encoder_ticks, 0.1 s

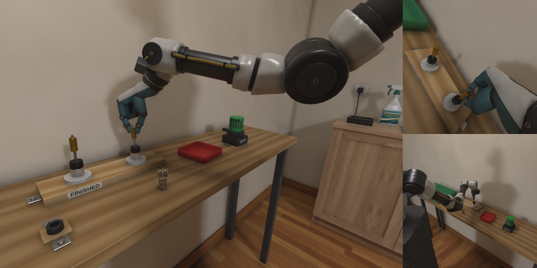R joints 30 26 67 21 -61 3, 577 -463 918, 2 -1 -100, 98 -21 2, 2, tips 16 34 123, 16 57 126, 7 45 63, -11 43 56, -22 42 51. Torso joints 438. Base. Camera 359 55 1068, 5 -96 -28, -100 -6 4
2388,2346,2816,2283,1353,2078,2,16,34,123,16,57,126,7,45,63,-11,43,56,-22,42,51,438,0,0,2048

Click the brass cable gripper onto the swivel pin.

2385,2341,2797,2284,1363,2072,0,19,62,111,22,27,110,7,45,63,-11,43,56,-21,41,51,437,0,0,2048
